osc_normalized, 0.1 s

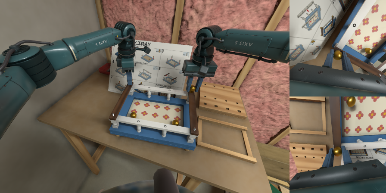R 568 -136 148, 0 1 -100, -8 100 1, 25. L 593 142 148, 0 -1 -100, -98 -22 0, 25. Base. Head 7 41. Camera 112 11 482, 75 10 -66, 13 -99 0

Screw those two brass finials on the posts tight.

[0.001, 0.000, 0.000, 0.001, 0.013, -0.359, 0.72, 0.000, 0.000, 0.000, 0.005, -0.003, -0.357, 0.72, 0.000, 0.000, 0.000, 0.000, 0.000]
